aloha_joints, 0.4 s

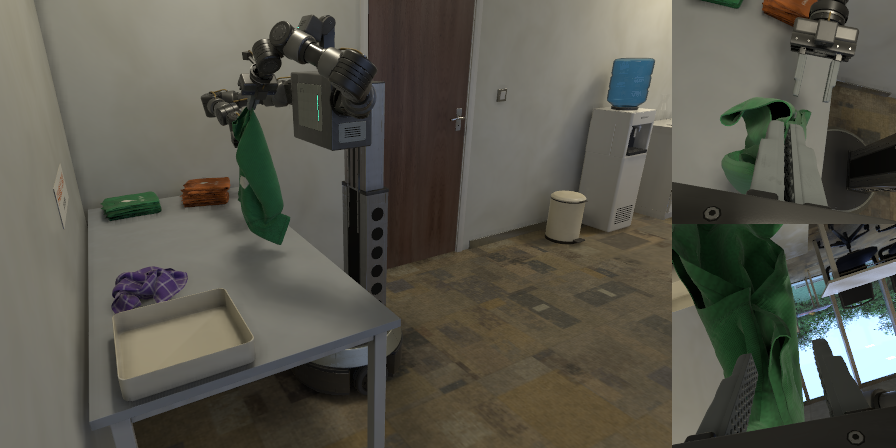R joints 82 36 -96 133 -17 -10 86, 378 37 1121, 0 93 -38, -100 3 9, 44. L joints 115 58 -79 123 -58 37 91, 424 182 1299, 5 -71 -71, -100 -2 -5, 3. Torso joints 810. Base. Camera 893 1627 1454, -44 -82 -36, -88 48 -2
[2.013, 1.020, -1.377, 2.149, -1.014, 0.653, 1.593, 0.03, 1.430, 0.637, -1.673, 2.314, -0.302, -0.175, 1.508, 0.40, 0.810, 0.000, 0.000, 0.000]

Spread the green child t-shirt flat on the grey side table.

[2.011, 1.020, -1.376, 2.152, -1.012, 0.651, 1.597, 0.00, 1.409, 0.506, -1.688, 2.237, -0.275, -0.230, 1.543, 0.38, 0.811, 0.000, 0.000, 0.000]
